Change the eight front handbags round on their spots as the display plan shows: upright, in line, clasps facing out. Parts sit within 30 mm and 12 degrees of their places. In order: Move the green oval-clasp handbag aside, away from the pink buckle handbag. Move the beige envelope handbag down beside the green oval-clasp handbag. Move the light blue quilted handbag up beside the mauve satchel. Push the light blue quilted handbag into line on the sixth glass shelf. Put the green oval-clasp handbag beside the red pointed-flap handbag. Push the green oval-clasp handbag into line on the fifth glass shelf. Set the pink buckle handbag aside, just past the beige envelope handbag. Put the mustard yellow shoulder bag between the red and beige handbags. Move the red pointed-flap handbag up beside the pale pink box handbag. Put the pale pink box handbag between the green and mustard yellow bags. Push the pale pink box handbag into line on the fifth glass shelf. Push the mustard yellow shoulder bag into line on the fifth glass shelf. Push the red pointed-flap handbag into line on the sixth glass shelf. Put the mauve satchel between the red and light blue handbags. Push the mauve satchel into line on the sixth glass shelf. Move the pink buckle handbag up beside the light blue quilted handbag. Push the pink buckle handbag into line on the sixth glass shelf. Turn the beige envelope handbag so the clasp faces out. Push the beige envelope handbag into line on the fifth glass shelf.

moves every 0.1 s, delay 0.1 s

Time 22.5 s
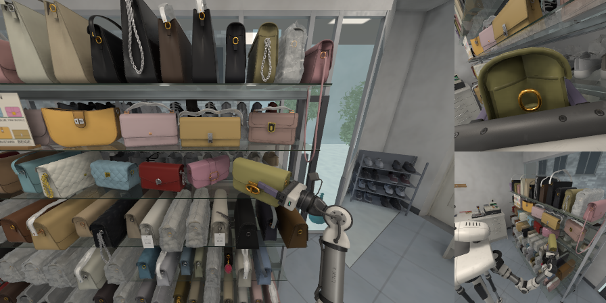C517 R531567377424484563564500577075e550650292 E500517

R516499453
R528499461500501501500
R541499474500504501500
R549499485500507501500
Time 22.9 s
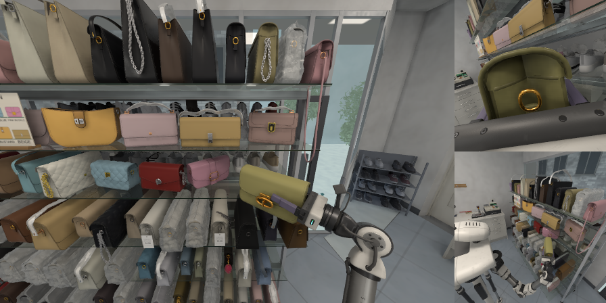C517 R539567362424484563564500577075e552652286 E500517

R553499492501509501500
R553499494501509501500
R553499495501509500500
R550499495500509500500
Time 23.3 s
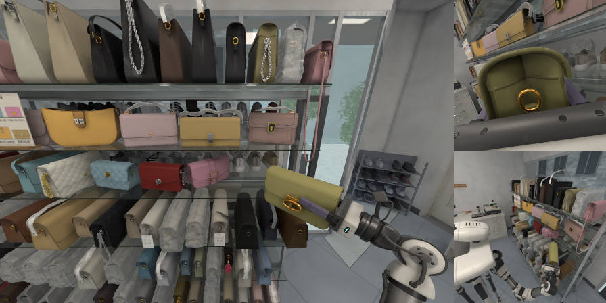C517 R564567359433484573574500568075e560648281 E500517

R531499497500506501500
R511499499
hold
R499499500
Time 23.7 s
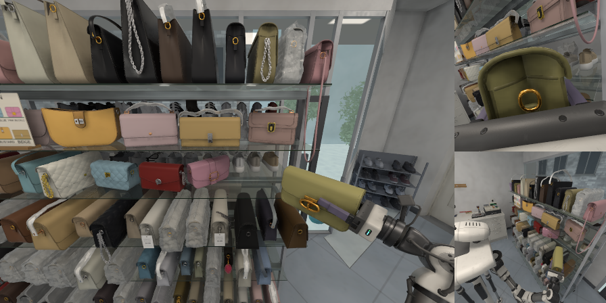C517 R572567358437484576577500564074e562647279 E500517

hold
hold
R500498499
R499498499
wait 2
